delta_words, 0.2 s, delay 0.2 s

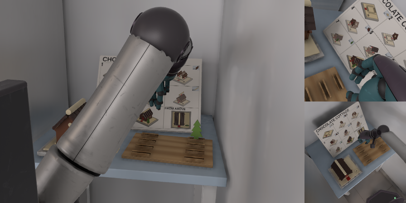R 20 287 952, -1 100 0, -38 0 92, 22, tips 15 28 124, 24 65 125, 6 65 125, -10 40 66, -21 39 59. Base. Camera 430, 1 28 96, 100 -2 0

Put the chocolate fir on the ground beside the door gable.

R right 95 down 13 away 6 cw 20 open 1t500500500i500500500m500501500r500500501l500500501
